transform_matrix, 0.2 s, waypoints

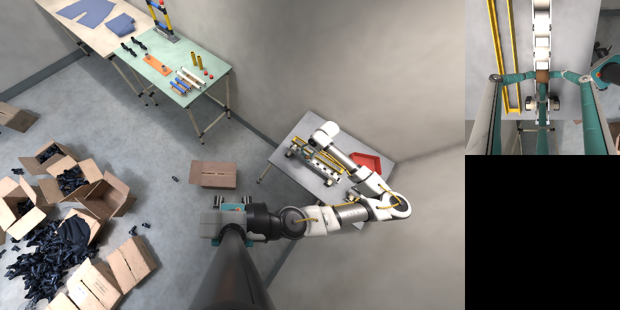R 413 -479 76, -8 -9 -99, -35 94 -6, 26, tips 0 -22 199, 18 11 200, -13 8 198. Base. Camera 50 -10 1021, 36 1 -93, 2 -100 -1
matrix: -0.934 -0.347 -0.077 0.413 -0.340 0.936 -0.094 -0.479 0.105 -0.062 -0.993 0.076; gripper: 0.026; thumb: 0.000 -0.022 0.199; index: 0.018 0.011 0.200; middle: -0.013 0.008 0.198
base: 0.000 0.000 0.000

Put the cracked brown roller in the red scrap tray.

matrix: -0.935 -0.346 -0.077 0.413 -0.339 0.936 -0.093 -0.478 0.105 -0.061 -0.993 0.082; gripper: 0.011; thumb: 0.000 -0.015 0.197; index: 0.009 0.005 0.197; middle: -0.009 0.005 0.197
